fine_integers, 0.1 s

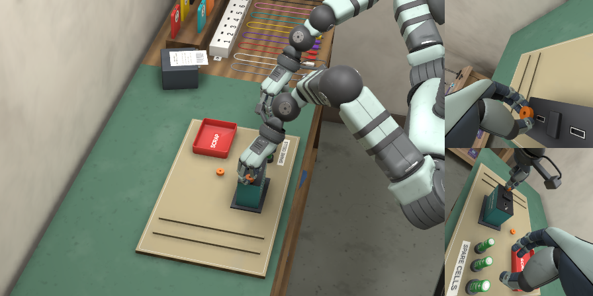R 462 -198 1000, 0 -1 -100, 58 81 -1, 34, tips 12 16 104, 20 63 105, 5 62 105, -8 34 55. L 478 42 966, 0 0 -100, -56 -83 0, 15, tips 12 -25 104, 21 -52 106, 6 -53 106, -9 -36 47. Base. Camera 265 1356 2236, 16 -73 -66, -97 -23 2
46192,-19788,99968,-9561,-29924,89,3411,1206,1578,10444,2023,6265,10546,499,6234,10509,-836,3372,5532,47773,4182,96593,-30058,9134,-47,1475,1246,-2538,10395,2056,-5240,10587,557,-5305,10552,-904,-3561,4701,0,0,0

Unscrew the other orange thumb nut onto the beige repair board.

46229,-19789,99952,-9564,-29921,82,3444,1231,1623,10440,2018,6213,10545,495,6241,10506,-834,3372,5543,47753,4147,96517,-30048,9208,-20,33,1546,-3738,10095,1894,-4453,10307,494,-4591,10257,-905,-3612,4697,-16,-18,-1
